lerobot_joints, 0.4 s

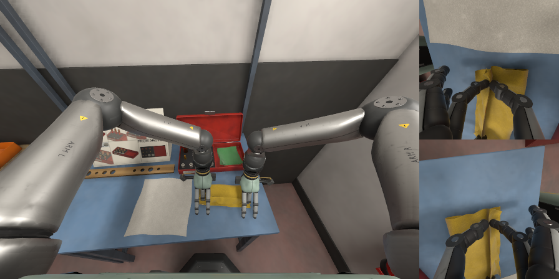R joints 98 31 -125 111 -61 10 -12, 395 -163 29, -25 1 -97, -97 2 25, 0, tips 0 -9 145, 23 78 145, 0 8 147, -23 77 146. L joints 98 8 -124 98 -58 19 -3, 407 28 29, -28 1 -96, 96 -2 -28, 0, tips 0 9 145, 23 -78 145, 0 -6 147, -23 -78 145. Torso joints 790. Base. Head 0 45. Camera 137 -1 669, 70 0 -71, 0 -100 0
{"right_j1.pos": 98.2, "right_j2.pos": 30.8, "right_j3.pos": -124.9, "right_j4.pos": 111.4, "right_j5.pos": -61.5, "right_j6.pos": 9.6, "right_j7.pos": -11.8, "right_grip.pos": 0, "right_thumb_x.pos": 0.0, "right_thumb_y.pos": -9.2, "right_thumb_z.pos": 144.9, "right_index_x.pos": 23.0, "right_index_y.pos": 77.7, "right_index_z.pos": 145.4, "right_middle_x.pos": 0.0, "right_middle_y.pos": 7.9, "right_middle_z.pos": 146.9, "right_ring_x.pos": -23.0, "right_ring_y.pos": 77.5, "right_ring_z.pos": 145.5, "left_j1.pos": 97.5, "left_j2.pos": 8.2, "left_j3.pos": -123.5, "left_j4.pos": 98.0, "left_j5.pos": -57.8, "left_j6.pos": 18.9, "left_j7.pos": -2.9, "left_grip.pos": 0, "left_thumb_x.pos": 0.0, "left_thumb_y.pos": 9.3, "left_thumb_z.pos": 144.7, "left_index_x.pos": 23.0, "left_index_y.pos": -77.6, "left_index_z.pos": 145.0, "left_middle_x.pos": 0.0, "left_middle_y.pos": -6.3, "left_middle_z.pos": 147.3, "left_ring_x.pos": -23.0, "left_ring_y.pos": -77.7, "left_ring_z.pos": 144.8, "t1.pos": 789.6, "forward.pos": 0.0, "left.pos": 0.0, "turn_left.pos": 0.0, "pan.pos": 0.0, "tilt.pos": 45.0}

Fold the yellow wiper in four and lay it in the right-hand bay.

{"right_j1.pos": 98.4, "right_j2.pos": 31.9, "right_j3.pos": -125.1, "right_j4.pos": 115.3, "right_j5.pos": -60.6, "right_j6.pos": 3.1, "right_j7.pos": -9.3, "right_grip.pos": 0, "right_thumb_x.pos": 0.0, "right_thumb_y.pos": 0.6, "right_thumb_z.pos": 140.0, "right_index_x.pos": 23.0, "right_index_y.pos": 77.4, "right_index_z.pos": 145.5, "right_middle_x.pos": 0.0, "right_middle_y.pos": -8.1, "right_middle_z.pos": 139.7, "right_ring_x.pos": -23.0, "right_ring_y.pos": 78.1, "right_ring_z.pos": 145.1, "left_j1.pos": 98.0, "left_j2.pos": 8.7, "left_j3.pos": -123.3, "left_j4.pos": 102.2, "left_j5.pos": -57.3, "left_j6.pos": 12.1, "left_j7.pos": 0.4, "left_grip.pos": 0, "left_thumb_x.pos": 0.0, "left_thumb_y.pos": -0.5, "left_thumb_z.pos": 140.4, "left_index_x.pos": 23.0, "left_index_y.pos": -78.3, "left_index_z.pos": 144.8, "left_middle_x.pos": 0.0, "left_middle_y.pos": 10.5, "left_middle_z.pos": 139.1, "left_ring_x.pos": -23.0, "left_ring_y.pos": -77.7, "left_ring_z.pos": 144.8, "t1.pos": 789.6, "forward.pos": -0.1, "left.pos": 0.0, "turn_left.pos": 0.0, "pan.pos": 0.0, "tilt.pos": 45.0}
